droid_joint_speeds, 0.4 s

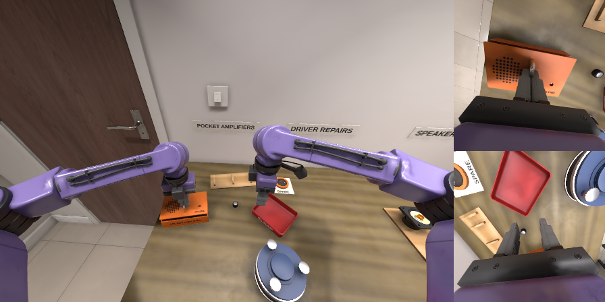R joints 111 39 85 108 -35 -113 22, 445 -103 931, 0 0 -100, -99 11 0, 40. L joints 103 48 84 113 -45 -110 -72, 453 155 875, 0 0 -100, 16 -99 0, 6. Torso joints 616. Base. Camera 137 1 1346, 79 1 -61, 2 -100 0

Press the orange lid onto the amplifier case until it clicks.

[0.00, 0.00, 0.00, 0.00, 0.00, 0.00, 0.00, 0.57, -0.04, 0.00, -0.02, 0.01, -0.06, 0.04, -0.02, 1.00, 0.000, 0.000, 0.000, 0.000]
